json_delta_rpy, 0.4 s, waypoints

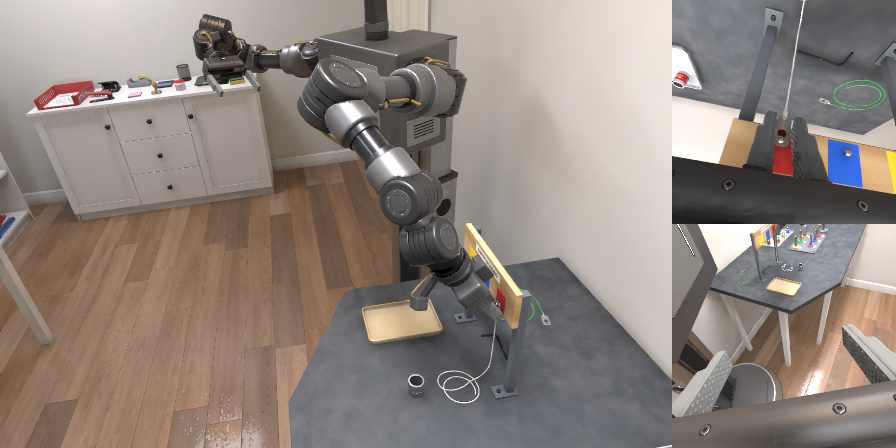R 364 -250 1232, -3 88 -48, 99 11 13, 110. L 309 644 993, -52 25 -81, -44 -90 0, 16. Camera 858 1046 1606, -43 -73 -54, -83 56 -9

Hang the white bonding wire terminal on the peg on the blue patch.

{"right": {"position": {"x": 0.2, "y": -0.1, "z": -0.1}, "rotation": {"roll": 0.0, "pitch": 0.0, "yaw": -0.1}}, "left": {"position": {"x": 1.2, "y": 0.3, "z": 4.7}, "grip": 0.09}}
